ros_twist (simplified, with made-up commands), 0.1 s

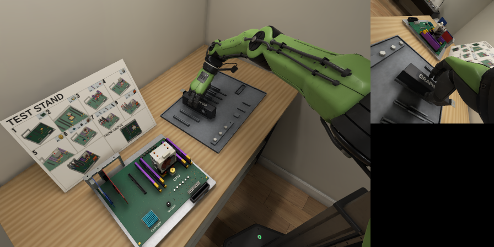R 73 -697 71, 7 -14 -99, 89 46 0, 42, tips 15 18 124, 24 75 126, 6 75 126, -10 40 66. Base. Camera 390 -117 730, -25 -57 -78, -91 41 0

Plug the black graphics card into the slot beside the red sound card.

twist: {linear: {x: 0.000, y: -0.002, z: -0.011}, angular: {x: -0.04, y: -0.01, z: 0.00}}
gripper: {position: 0.042}
thumb: {thumb_x: 0.000, thumb_y: 0.000, thumb_z: 0.000}
index: {index_x: 0.000, index_y: 0.000, index_z: 0.000}
middle: {middle_x: 0.000, middle_y: 0.000, middle_z: 0.000}
ring: {ring_x: 0.000, ring_y: 0.000, ring_z: 0.000}
cmd_vel: {linear: {x: 0.000, y: 0.000}, angular: {z: 0.00}}
